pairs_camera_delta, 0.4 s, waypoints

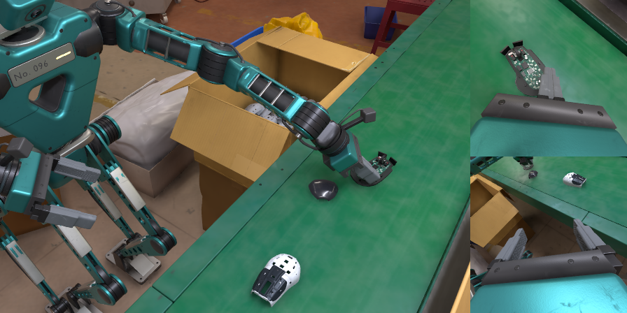R -254 70 741, 83 29 48, 15 70 -70, 94. L 302 43 944, 72 55 42, -6 66 -75, 0. Camera 1434, 0 -75 -66

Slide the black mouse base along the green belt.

R: position x=+0 y=+0 z=+0 | L: position x=-2 y=-17 z=+4 rotation rx=+0.6 ry=-2.1 rz=+3.7 grip=+40
